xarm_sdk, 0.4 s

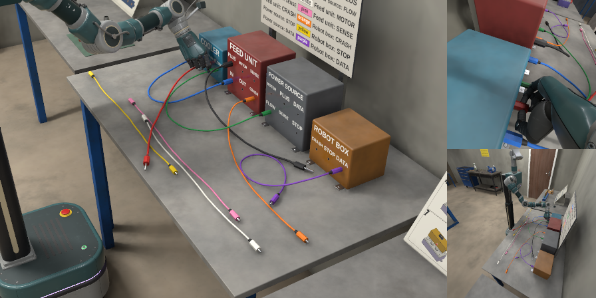R 649 -100 41, 38 7 -92, -7 -99 -11, 3, tips 15 35 106, 18 60 108, 6 45 63, -10 43 56, -22 42 51. Base. Camera -222 -1772 989, 40 72 -57, 87 -49 0
arm.set_servo_cartesian([649.0, -99.9, 40.5, -173.4, -22.1, -6.4])
arm.set_gripper_position(28)
arm.move_thumb(14.8, 34.6, 105.9)
arm.move_index(18.1, 60.2, 108.5)
arm.move_middle(6.5, 45.1, 62.7)
arm.move_ring(-9.9, 43.0, 55.8)
arm.move_little(-22.0, 42.3, 50.9)
base.move(0.0, 0.0, 0.0)

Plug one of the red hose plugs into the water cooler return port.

arm.set_servo_cartesian([649.1, -99.7, 40.1, -173.8, -22.0, -6.2])
arm.set_gripper_position(29)
arm.move_thumb(14.3, 33.4, 106.0)
arm.move_index(18.0, 61.2, 108.5)
arm.move_middle(6.5, 44.3, 63.2)
arm.move_ring(-10.2, 42.4, 56.1)
arm.move_little(-21.5, 41.9, 51.2)
base.move(0.4, 0.0, 0.0)
